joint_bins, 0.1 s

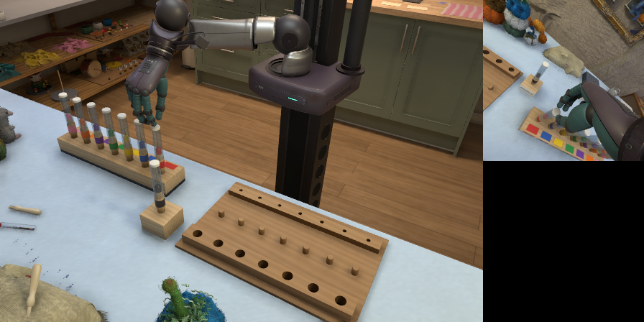R joints 59 93 115 106 -108 85 34, 565 -35 204, 0 0 -100, 99 16 0, 13, tips 15 33 125, 24 61 126, 7 61 125, -10 40 66, -22 39 60. Torso joints 766. Base. Camera 1062 639 666, -63 -52 -58, -64 77 1

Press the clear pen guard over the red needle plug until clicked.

131 123 135 131 136 133 129 119 128 128 128 128 128 128 128 128 128 128 128 128 128 128 128 124 128 128 128
